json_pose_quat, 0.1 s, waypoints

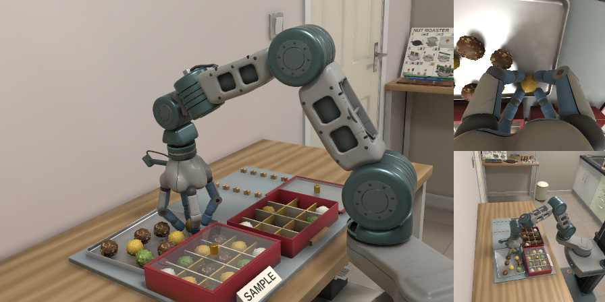R 599 -47 40, 2 -10 -99, -61 -79 7, 34, tips 0 -26 157, 26 0 157, 0 26 158, -27 0 157. Base. Camera -88 697 520, 59 -75 -30, -80 -60 -5
{"arm": {"position": [0.599, -0.047, 0.040], "rotation": [0.046, 0.945, -0.323, 0.024], "gripper": 0.034, "thumb": [0.000, -0.026, 0.157], "index": [0.026, 0.000, 0.157], "middle": [0.000, 0.026, 0.158], "ring": [-0.027, 0.000, 0.157]}, "base": [0.000, 0.000, 0.000]}

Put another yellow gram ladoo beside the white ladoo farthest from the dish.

{"arm": {"position": [0.600, -0.047, 0.041], "rotation": [0.047, 0.944, -0.327, 0.019], "gripper": 0.015, "thumb": [0.000, -0.023, 0.157], "index": [0.022, 0.000, 0.157], "middle": [0.000, 0.022, 0.158], "ring": [-0.024, 0.000, 0.157]}, "base": [0.000, 0.000, -0.001]}
